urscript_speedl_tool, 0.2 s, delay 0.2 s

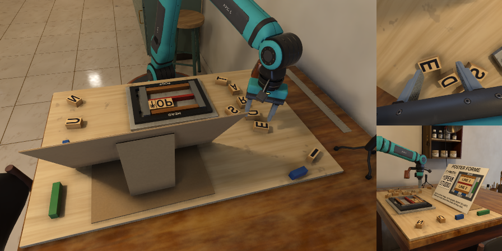R 247 515 565, -1 100 1, -96 -1 26, 64. Camera 593, 2 71 70, 100 -3 0

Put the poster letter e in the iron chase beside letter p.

speedl(in_tool([0.000, 0.000, 0.003, 0.00, 0.00, 0.00]), a=5)
rq_move(107)
